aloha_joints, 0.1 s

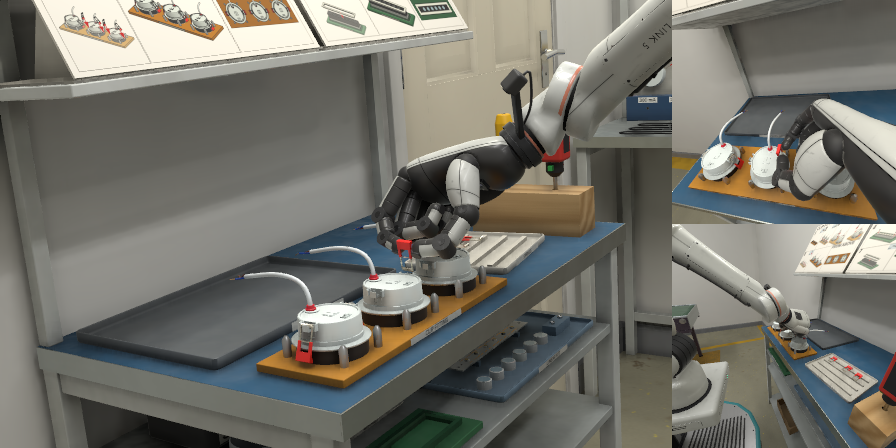R joints 7 -11 136 62 49 -63, 528 158 78, -1 68 -73, 100 5 3, 2, tips 24 48 155, 26 81 157, 9 63 93, -14 60 83, -31 58 75. Torso joints 288. Base. Camera -223 966 372, 72 -66 -22, -69 -72 -9
[0.122, -0.200, 2.367, 1.091, 0.849, -1.092, 0.02, 0.024, 0.048, 0.155, 0.026, 0.081, 0.157, 0.009, 0.063, 0.093, -0.014, 0.060, 0.083, -0.031, 0.058, 0.075, 0.288, 0.000, 0.000, 0.000]

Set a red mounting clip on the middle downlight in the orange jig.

[0.122, -0.193, 2.368, 1.098, 0.847, -1.101, 0.00, 0.024, 0.052, 0.153, 0.027, 0.077, 0.155, 0.009, 0.063, 0.094, -0.014, 0.060, 0.082, -0.030, 0.058, 0.075, 0.288, 0.000, 0.000, 0.000]
